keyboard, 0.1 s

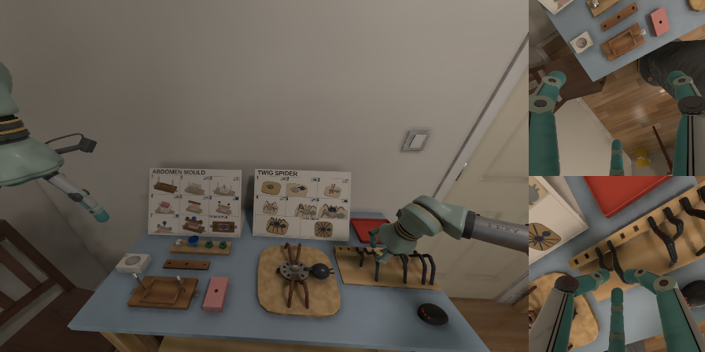R 387 513 390, 1 95 31, 46 27 -85, 23, tips 0 -20 147, 17 10 147, -17 10 146. L -395 234 257, 0 100 0, 100 0 -1, 142, tips 0 82 147, 71 -41 147, -71 -41 147. Base. Camera 631, 0 50 87, 100 0 0

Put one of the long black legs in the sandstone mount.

R> a1 f5 x1
